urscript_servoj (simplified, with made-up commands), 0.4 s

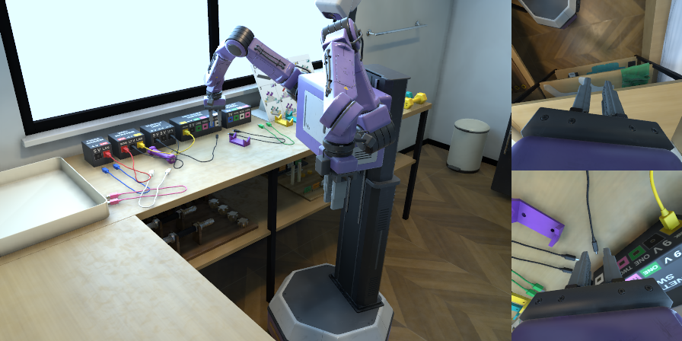R joints 131 13 -58 102 61 -55 34, 322 -612 77, -1 -5 -100, 96 -26 0, 26. L joints 160 -14 -57 114 49 -81 -42, 329 486 276, 0 0 -100, 0 100 0, 24. Torso joints 682. Base. Camera 804 1269 801, -30 -84 -45, -94 34 0
right: servoj([2.2920, 0.2309, -1.0122, 1.7852, 1.0566, -0.9527, 0.5905])
right: rq_move(185)
left: servoj([2.7975, -0.2376, -0.9960, 1.9864, 0.8527, -1.4206, -0.7252])
left: rq_move(191)
set_torso([0.682])
set_base([0.000, 0.000, 0.0000])

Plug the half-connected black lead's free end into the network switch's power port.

right: servoj([2.2722, 0.2550, -1.0002, 1.7919, 1.0694, -0.9115, 0.5578])
left: servoj([2.7982, -0.2388, -0.9963, 1.9874, 0.8527, -1.4197, -0.7260])
set_base([0.000, 0.000, -0.0004])
